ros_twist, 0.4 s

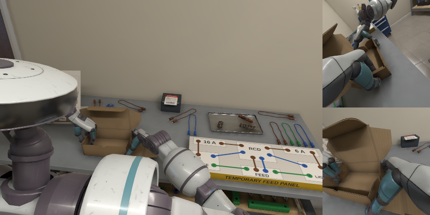R 710 -22 885, 0 68 -73, 100 1 1, 119, tips 22 -15 149, 27 143 143, 8 139 150. L 699 176 897, 1 1 -100, -4 100 1, 0, tips 23 -44 152, 25 -69 153, 9 -58 77. Base. Camera -223 -279 1711, 85 9 -53, 12 -99 3

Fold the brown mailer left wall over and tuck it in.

right_twist: {linear: {x: 0.000, y: 0.000, z: 0.000}, angular: {x: 0.00, y: 0.00, z: 0.00}}
right_gripper: {position: 0.119}
right_thumb: {thumb_x: -0.002, thumb_y: -0.002, thumb_z: 0.000}
right_index: {index_x: 0.001, index_y: 0.003, index_z: -0.001}
right_middle: {middle_x: 0.000, middle_y: 0.000, middle_z: 0.000}
left_twist: {linear: {x: 0.000, y: 0.000, z: -0.001}, angular: {x: -0.01, y: 0.00, z: 0.01}}
left_gripper: {position: 0.000}
left_thumb: {thumb_x: 0.000, thumb_y: 0.000, thumb_z: 0.000}
left_index: {index_x: 0.000, index_y: 0.000, index_z: 0.000}
left_middle: {middle_x: 0.000, middle_y: 0.000, middle_z: 0.000}
cmd_vel: {linear: {x: 0.000, y: 0.000}, angular: {z: 0.000}}
